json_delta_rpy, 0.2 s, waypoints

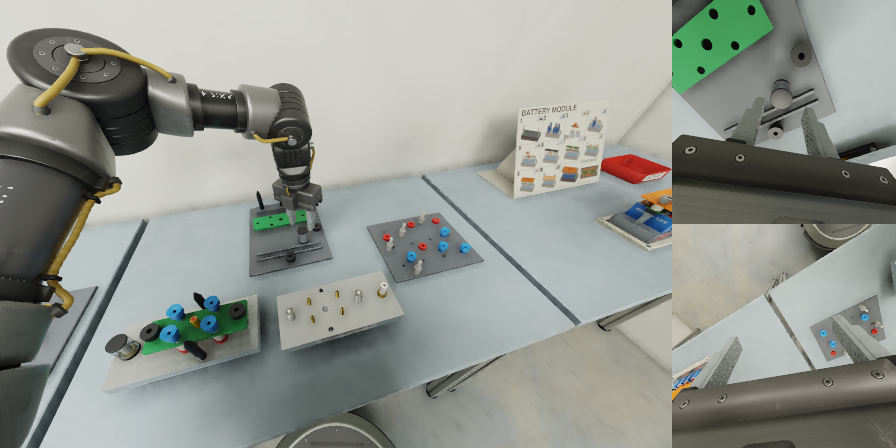R 341 -457 1212, 0 0 -100, 0 100 0, 110. L 575 103 943, 0 -1 -100, -40 -92 1, 46. Base. Head 1 43. Camera 133 2 1351, 73 1 -68, 2 -100 0

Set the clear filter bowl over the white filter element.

{"right": {"position": {"x": -0.3, "y": -0.5, "z": -0.1}}, "left": {"position": {"x": 2.1, "y": 1.9, "z": -9.2}, "rotation": {"roll": 0.2, "pitch": -0.2, "yaw": 1.1}}, "head": {"pan": -0.2, "tilt": 0.0}}
